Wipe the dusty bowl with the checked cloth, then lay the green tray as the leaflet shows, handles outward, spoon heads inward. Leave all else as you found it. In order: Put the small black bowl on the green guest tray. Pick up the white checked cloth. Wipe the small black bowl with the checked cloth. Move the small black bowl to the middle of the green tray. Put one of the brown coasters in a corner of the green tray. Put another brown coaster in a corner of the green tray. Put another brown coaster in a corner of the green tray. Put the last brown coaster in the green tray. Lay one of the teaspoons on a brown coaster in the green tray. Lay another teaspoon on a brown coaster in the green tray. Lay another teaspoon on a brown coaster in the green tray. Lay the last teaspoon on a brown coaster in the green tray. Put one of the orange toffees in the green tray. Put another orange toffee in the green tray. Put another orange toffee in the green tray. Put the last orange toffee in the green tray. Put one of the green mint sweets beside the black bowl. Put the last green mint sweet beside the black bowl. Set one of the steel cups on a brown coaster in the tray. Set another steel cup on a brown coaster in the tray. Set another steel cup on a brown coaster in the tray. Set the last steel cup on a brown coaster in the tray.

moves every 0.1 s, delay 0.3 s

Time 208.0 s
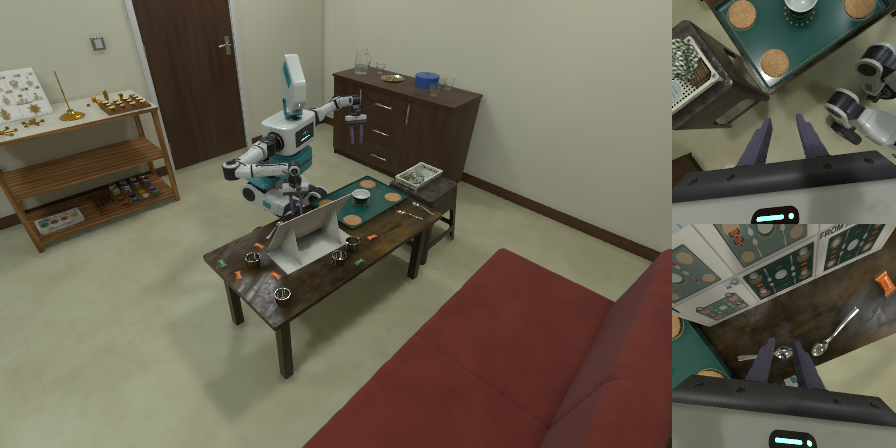C536 R447788666501600500400501503034e371721667 L538757828508597475405500470045e504719908

R459506476500515500500e469501525
R468505481500512500500e479500519
R478504487500509501500
R486502493499505501500
R494501497499502501500
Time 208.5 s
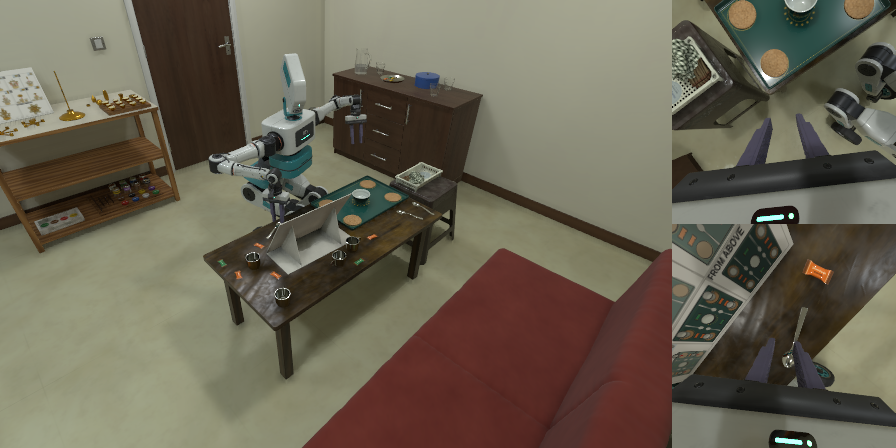C536 R425791654501600500406501533034e354719681 L538757828508597475405500470045e504719909

hold
R500500500500500500500
hold
R501503501
R502518508500501500500
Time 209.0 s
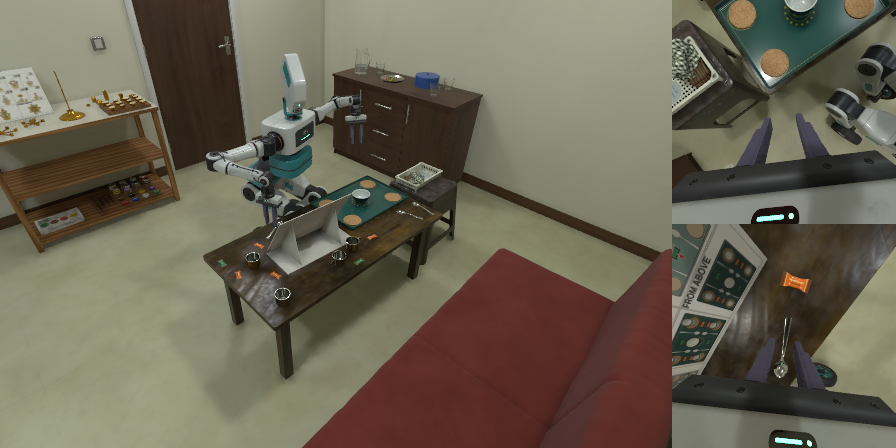C536 R420792652500600500408500539034e352719682 L538757828508597475405500470045e504719909

R502534514
R501535512
R501527507
R501515503
hold
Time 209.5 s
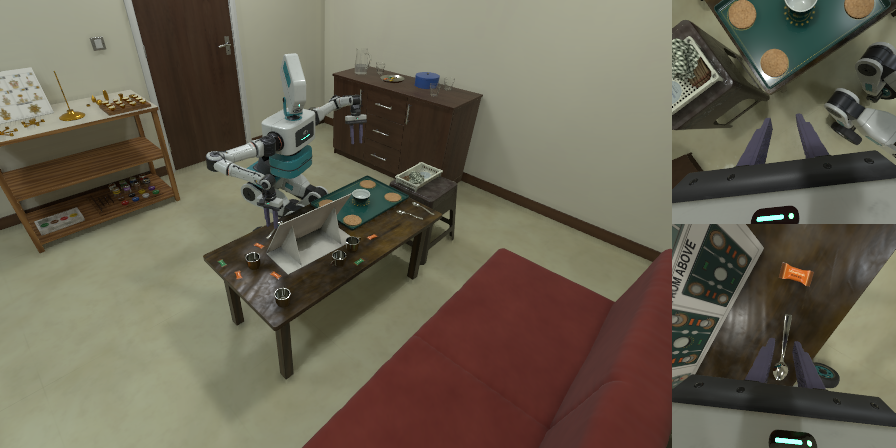C536 R421804656500600500408500540034e353718681 L538757828508597475405500470045e504719909

hold
R500500500500500500466
hold
hold
hold
hold
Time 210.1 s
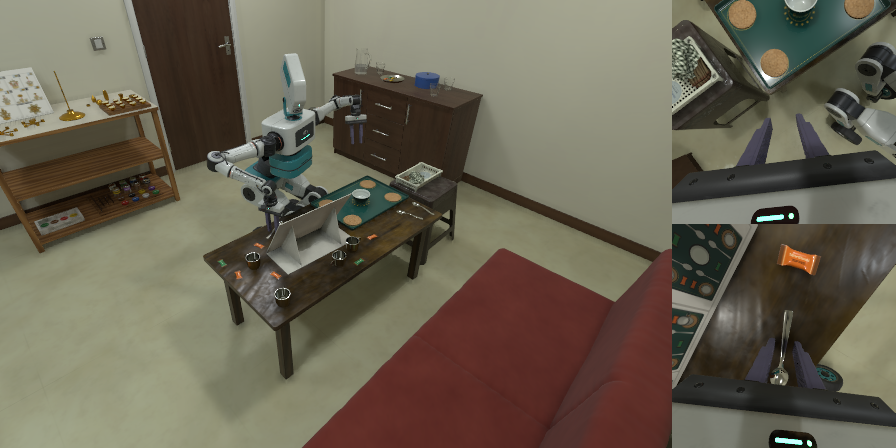C536 R421808657500600500408500540034e354718681 L538757828508597475405500470045e504719909

hold
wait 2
R502485504
R506469509500499500500e494505505
R515462515500494500500
R525462520501489500500
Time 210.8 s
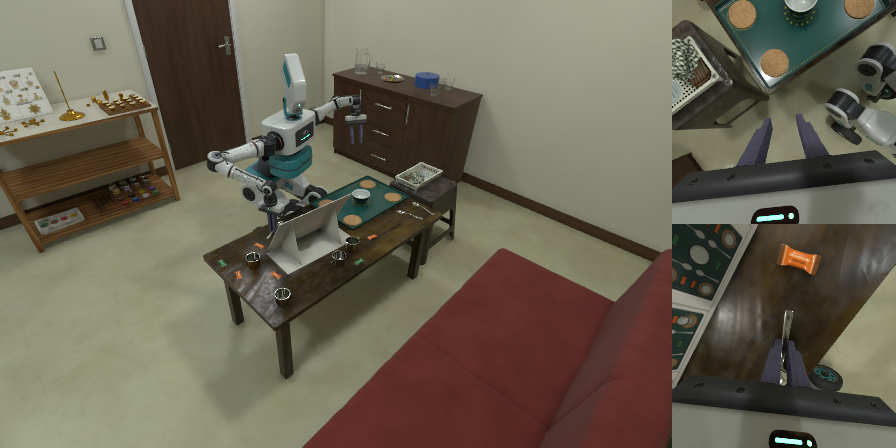C536 R421807657500600500408500540010e353717681 L538757828508597475405500470045e504719909

R535464522501484501500
R542467522500480500500
R547472525500478500500
R549478529501477500500
R549486533501476500500
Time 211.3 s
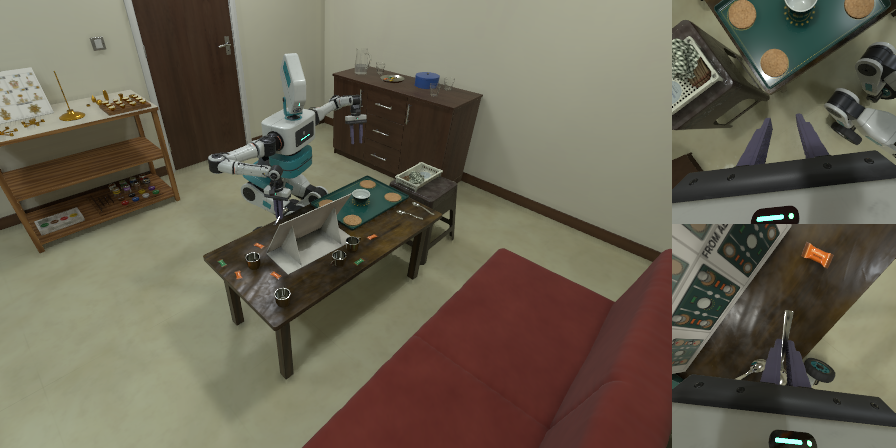C536 R437785667500600500402500518010e362720673 L538757828508597475405500470045e504718909

R547493536500476499500
R545501537500476499500
R546507535501477500500
R549511527501481500500e563502495
R553513517500486499500e558501500
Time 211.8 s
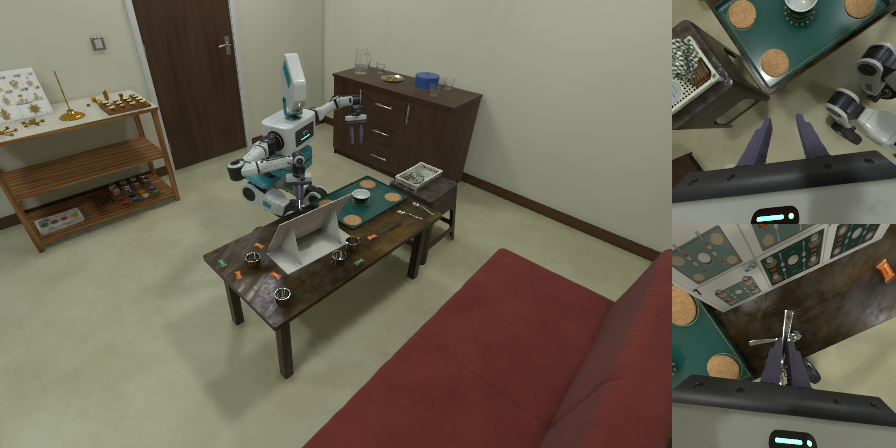C536 R463779685500600499404500472010e394720658 L538757828508597475405500470045e504718909

R557513509500489498500
R560514505500490499500
R560514506500491499500
R560515507500492498500
R560516507500492498500
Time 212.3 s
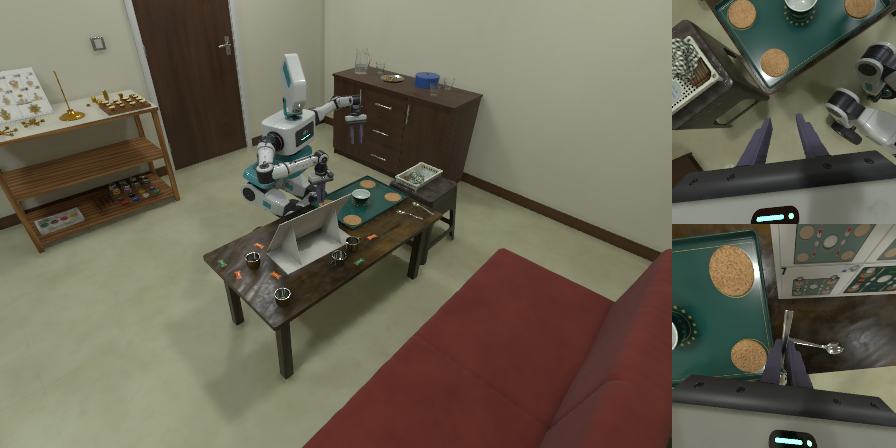C536 R490785694499600500414499448010e428722659 L538757828508597475405500470045e504719908

R560517507499493499500
R559517507499494498500e546505531
R556518506499495498500e542504534
R546520504499496498500e534508532
R535523502499497498500e525509527
